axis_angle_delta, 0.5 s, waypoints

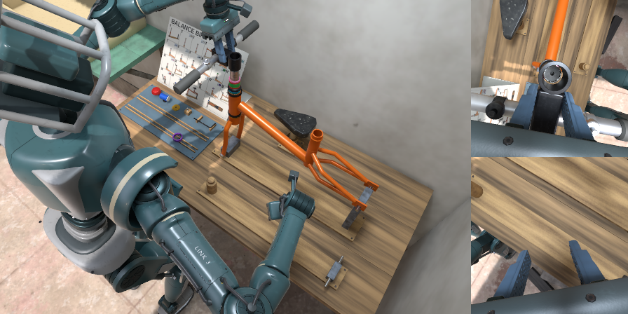R 317 -426 198, 26 26 -93, 71 -70 0, 54. L 511 -70 474, 0 -22 -98, -100 -2 1, 34. Base. Camera -114 -582 1106, 45 35 -82, 61 -79 0

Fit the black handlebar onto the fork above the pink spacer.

right position: 0.0 0.0 0.0
left position: -0.1 -0.1 -2.1; rotation: 0.32 0.35 0.88 0.9; gripper: 2.0
base: 0.0 0.0 0.0
